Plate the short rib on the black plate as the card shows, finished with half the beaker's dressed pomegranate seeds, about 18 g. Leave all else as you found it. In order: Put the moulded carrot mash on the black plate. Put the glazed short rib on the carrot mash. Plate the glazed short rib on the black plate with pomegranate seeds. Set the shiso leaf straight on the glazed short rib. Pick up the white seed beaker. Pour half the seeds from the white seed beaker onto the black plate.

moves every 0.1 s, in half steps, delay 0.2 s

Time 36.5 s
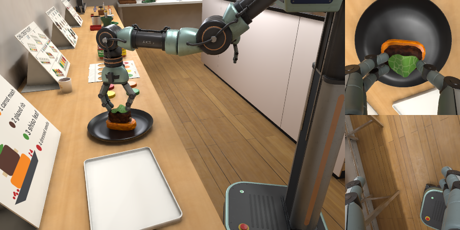C528 R561606607470590531595530503126t500425646i512574647m488574647e643522624 L450609467499600500598501481046t500532646i512469646m488469646e529547451

L501486498
L502482500
L502480500
L501480498
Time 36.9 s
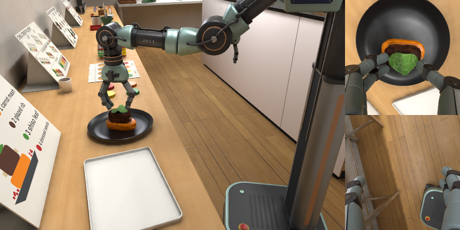C528 R561606607470590531595530503126t500425646i512574647m488574647e643522624 L450607467499600500598501481046t500532646i512469646m488469646e529547451

hold
hold
hold
L515496494
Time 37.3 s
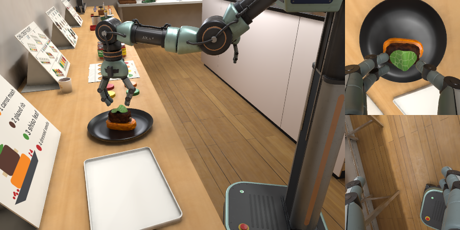C528 R561606607470590531595530503126t500425646i512574647m488574647e643522624 L450604467499600500598501481046t500532646i512469646m488469646e529547451

L529496491502498500500
L536500489
L538504488
L527514491
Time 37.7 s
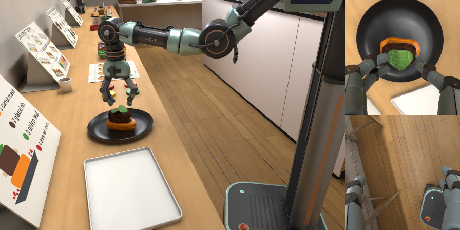C528 R561606607470590531595530503126t500425646i512574647m488574647e642522624 L453604466499600501598501481046t500532646i512469646m488469646e532550451

L511520495
L503522497
L503522497
L502512500
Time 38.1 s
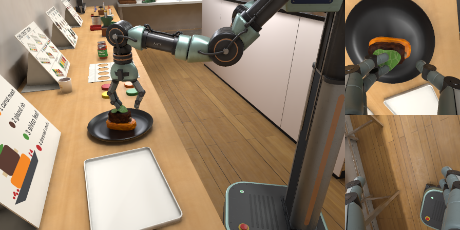C528 R561605607470590531595530503126t500425646i512574647m488574647e643522624 L458606465499600501598501481046t500532646i512469646m488469646e537555449

L502502500
hold
hold
hold
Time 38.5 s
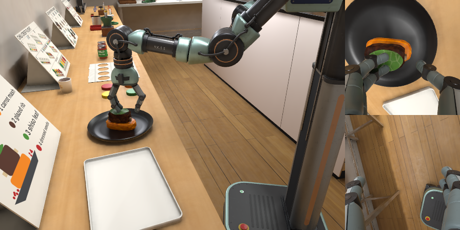C528 R561606607470590531595530503126t500425646i512574647m488574647e643522624 L459609465499600501598501481046t500532646i512469646m488470646e537555449

Lm500499501
R502498500499502502500t500508500i500492500m500492500 L501494498
R500498498497508505500t500512500i500488500m500488500 L501484498500502500500
R498496499496516507500t500511500i500489500m500489500 L501472498
R496496501493524512500t500509499i500490499m500490499 L501458498
R494496501490532517500t500507500i500489500m500489500 L506448490504496501500m500501499
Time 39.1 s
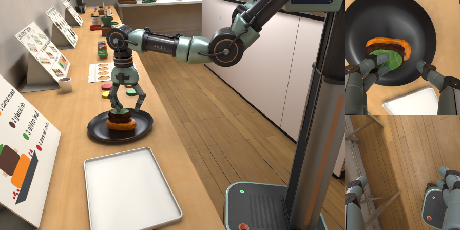C528 R561606607469590531595532500118t500432646i512567647m488567647e642521624 L459608465499600501598501481046t500532646i512469646m488469647e537555449

R492496502487540522500t500506500i500489500m500489500 L511442477511490503500
R490494500482548527500t500506500i500495500m500495500 L519458458520482505500
R487494499479558532500t500507500i500496500m500496500 L525484442527474508500
R486494501476562535500t500507500i500496500m500496500 L531506433533470508500
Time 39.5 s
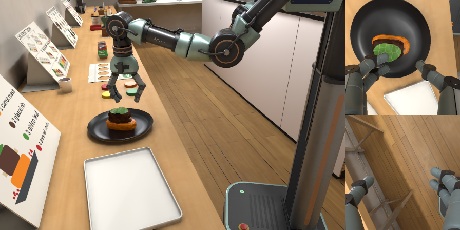C528 R559605607466588532587542476095t500442646i512554647m488554647e643522624 L459598463498600505599503484046t500532646i512469646m488469647e538556447

R486494501474566537500t500499500i500497500m500497500 L535514425540466511500
R486494501470568538500t500507501i500489500m500489500 L536518421542462512500
R486492501468566539500t500502500i500499500m500499500 L538520422542460512500
R486494503466566539500t500505500i500496500m500496500 L538520422544460512500
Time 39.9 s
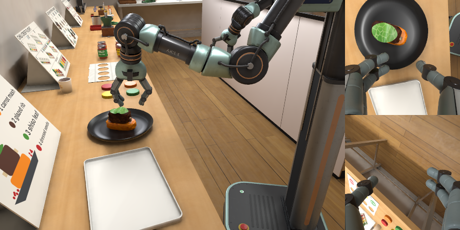C528 R555605608459585534552552433084t500448646i512549647m488549647e645525621 L465597449487596527599511509046t500532646i512469646m488470646e549562423

R486494503466564539500t500500499i500504500m500504500 L537518425544460512500
R486494503465564542500 L538518427542462512500
R488492503463564542500 L535518432540464511500
R488492503461564541500 L530516439533468510500
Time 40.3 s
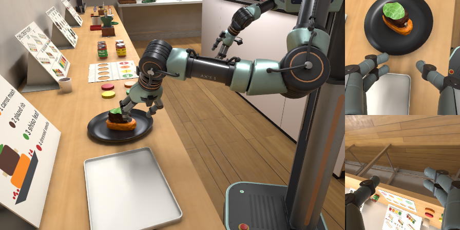C528 R552603609452580536498539408076t500452646i512545647m488545647e648528618 L473601433468582548591511541046t500532646i512469646m488470646e570555391

R488494503461560541500 L525512451527474510500
R488494503461558541500 L519510460522480507500
R490494502459558541500 L515508468518484506500
R490492502459556541500 L511506477512488505500
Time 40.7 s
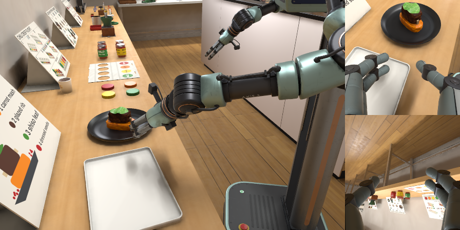C528 R549602609445574538446503416080t500451645i512548647m488548647e650531614 L479605420450565557577504563046t500532646i512469646m488470646e583542375

R490492502460552539500 L509502487507492502500
R490494502462548536500 L507500494
R494494501468540530500
R496494501473532525500
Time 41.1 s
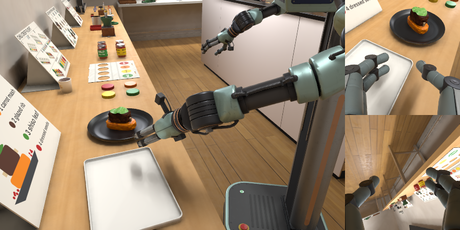C528 R546600610440570540424466445080t500451645i512548647m488548647e652534610 L481606415443558558571500570046t500532646i512469646m488470646e587539373

R496496499479524522500
R498498500485518516500 L500498500
R500498500490512509500
R500496500495506505500
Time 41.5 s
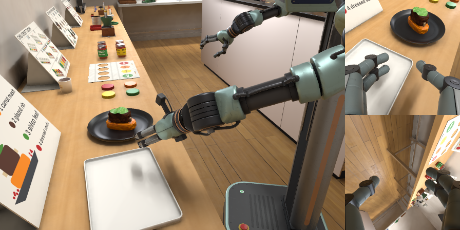C528 R544599610436565542424438481080t500451645i512548647m488548647e654537607 L482606414442558558570500571046t500532646i512469646m488470646e587538373

R500498500499502502500
hold
hold
hold
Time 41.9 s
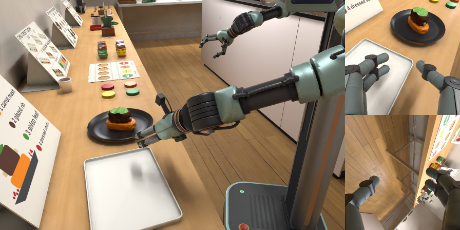C528 R544599610436564542426434489080t500451645i512548647m488548647e654538606 L482606414442558558570500571046t500532646i512469646m488470646e587538373

hold
hold
R502498501 L501498504
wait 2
R502498500
hold
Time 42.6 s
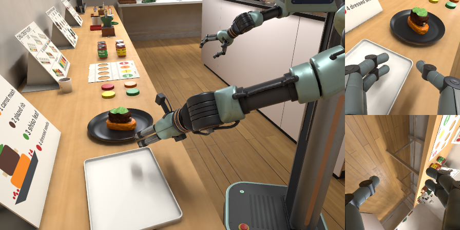C528 R544599610436564542426434489080t500451645i512548647m488548647e654537606 L481606415442558558570500571046t500532646i512469646m488470646e587539373

hold
B502499506
B506498517
B510497530
B514496541
B518495551
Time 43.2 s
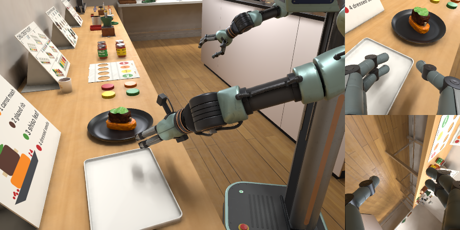C528 R541599609435564541426433487080t500451645i512548647m488548647e651537608 L483606412441557556569500573046t500532646i512469646m488470646e589539373

B521494559
B524493566
B525493570
B526493575
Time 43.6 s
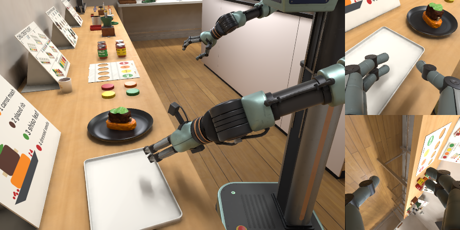C528 R517599599429564530429434476080t500451645i512548647m488548647e626537615 L489606396433558547557500582046t500532646i512469646m488470646e600539373

L502500500 B527492577
B526492575
B525493571
B523494566
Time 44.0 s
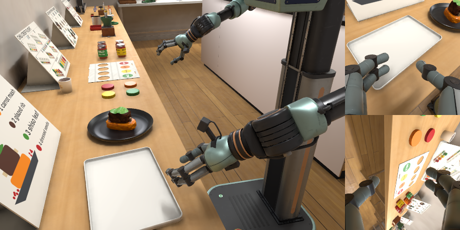C528 R485599579424564514436434461080t500451645i512548647m488548647e588537619 L504606375424558531537500593046t500532646i512469646m488470646e617539378

B521494560
B518495551
B515496543
B510497531
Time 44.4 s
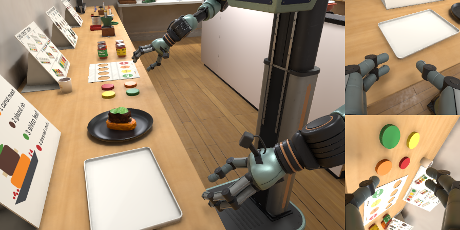C528 R460599555423564498446434448080t500451645i512548647m488548647e553537615 L520606359420558514517500598046t500532646i512469646m488470646e631539385

B506498520
B503499509
hold
hold
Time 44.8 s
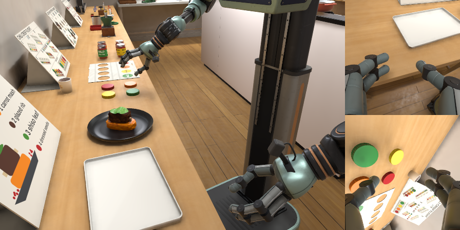C528 R451599541424564490451434443080t500451645i512548647m488548647e537537610 L530606352419558506507500600046t500532646i512469646m488470646e638539389

hold
hold
R493500504496504501500
R485502506490510500500
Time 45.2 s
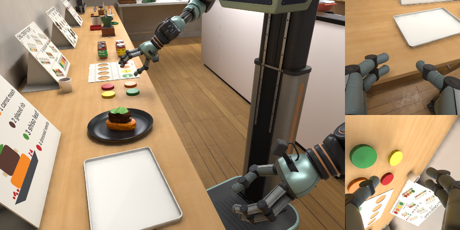C528 R450599541424564490452434443080t500451645i512548647m488548647e536537610 L531606352418558506507500600046t500532646i512469646m488470646e638539390

R475506508484516500500
R466508511478524501500
R454510513470532503500
R444512516464538503500
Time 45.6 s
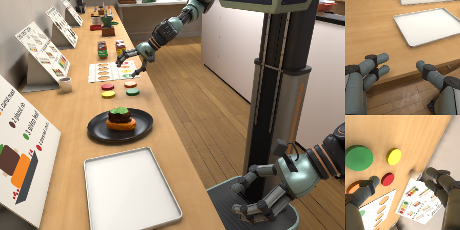C528 R446600542423563492447429454080t500451645i512548647m488548647e534538610 L531606352418558506507500600046t500532646i512469646m488470646e638539390

R433514519456544505500
R427514520448548505500
R425514521444550506500
R425510521442552506500
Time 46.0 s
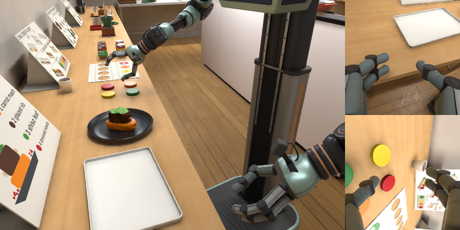C528 R432603546419559497441419496080t500451645i512548647m488548647e532545605 L531606352418558506507500600046t500532646i512469646m488470646e638539390

R424508519440552507500
R426508516440550507500
R428506516438550509500
R431504513438548509500
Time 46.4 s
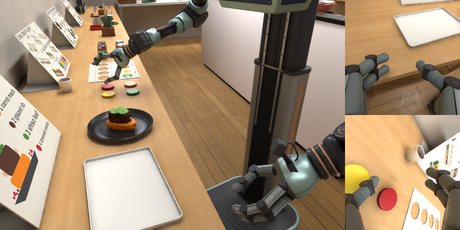C528 R415605550417556504454428553080t500451645i512548647m488548647e525552597 L531606352419558506507500600046t500532646i512469646m488470646e638539390

R436504510440546509500
R440502507440544509500
R450500504446538507500
R455500503454532505500
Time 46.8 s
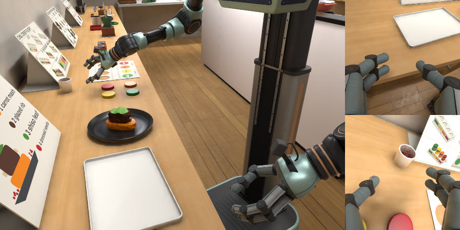C528 R400607552416553509485461591080t500451645i512548647m488548647e517558588 L531606352419558506507500600046t500532646i512469646m488470646e638539390

R462502503462526505500
R466504504470522505500
R470508503482514502500
R472512503490508500500
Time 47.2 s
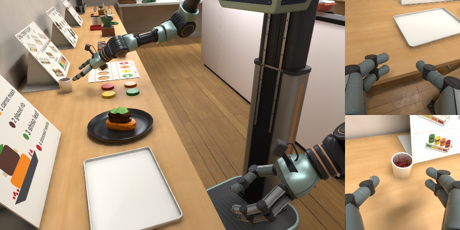C528 R390608553416553510508493599080t500451645i512548647m488548647e510560581 L531606352419558506507500600046t500532646i512469646m488470646e638539390

R484508502496502501500
hold
R503498503
hold
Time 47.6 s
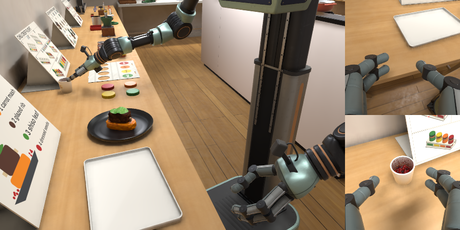C528 R385610553416553511513500599080t500451645i512548647m488548647e506561576 L530606352419558506507500600046t500532646i512469646m488470646e638539390

hold
hold
R490508502
R480520503
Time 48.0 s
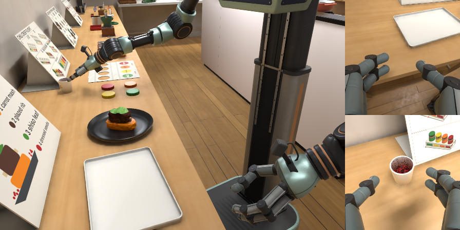C528 R385610553416553511513500599080t500451645i512548647m488548647e506561576 L531606352418558506507500600046t500532646i512469646m488470646e638539389

R467530502
R462536503
R464534505
R472528505
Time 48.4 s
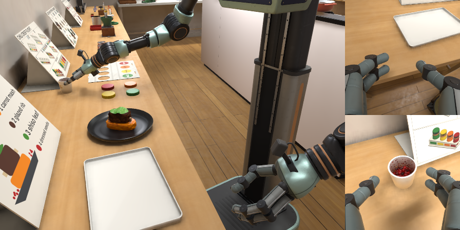C528 R379615554416553511513500599080t500451645i512548647m488548647e502561571 L531606352418558506507500600046t500532646i512469646m488470646e638539390

R479520505
R484516504
R492508502
R498500500
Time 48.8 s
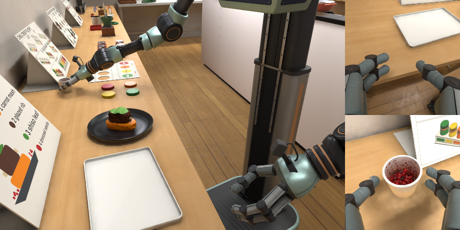C528 R373621555416553511513500599080t500451645i512548647m488548647e495560564 L530606352419558506507500600046t500532646i512469646m488470646e638539389

hold
Rt500505500i500496500m500496500
Rt500513500i500489500m500489500
Ri500489500m500488500
Rt500510500i500488500m500488500
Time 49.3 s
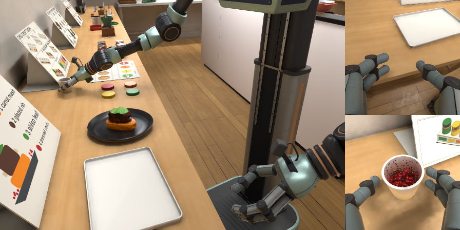C528 R372622555416553511513500599079t500452645i512547647m488547647e493560562 L531606352418558506507500600046t500532646i512469646m488470646e638538389

Rt500511500i500488500m500488500
Rt500511500i500488500m500488500
Rt500505500i500492500m500487500
Rt500505499i500497499m500497499
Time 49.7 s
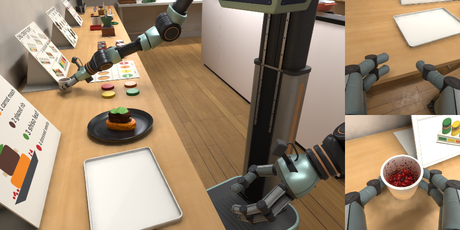C528 R372622555416553511513500599050t500466646i512533647m488533647e493560562 L531606352418558506507500600046t500532646i512469646m488470646e638539389

Rt500510497i500494498m500494498
Rt500516496i500491497m500492497
Rm500491497
Rt500515496i500488497m500489497
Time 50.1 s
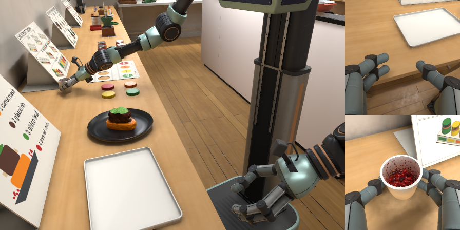C528 R372622555416553511513500599049t500466646i512533647m488532647e493560562 L531606352418558506507500600046t500532646i512469646m488470646e638539389

hold
Ri500489498
hold
hold
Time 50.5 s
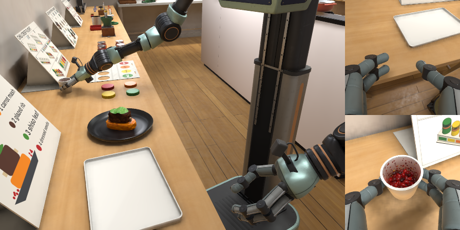C528 R372622555416553511513500599048t500467645i512532646m488532646e493560562 L531606352418558506507500600046t500532646i512469646m488470646e638539389

hold
hold
R502496500
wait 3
R504480501
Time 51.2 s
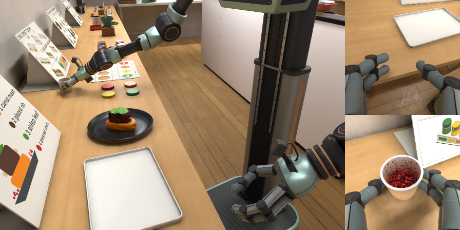C528 R372622554416553511513500599048t500467645i512532647m488532646e493560562 L531606352419558506507500600046t500532646i512469646m488470646e638538389

R506462500
R512446499
R520436491500496502500
R528434479502488501500
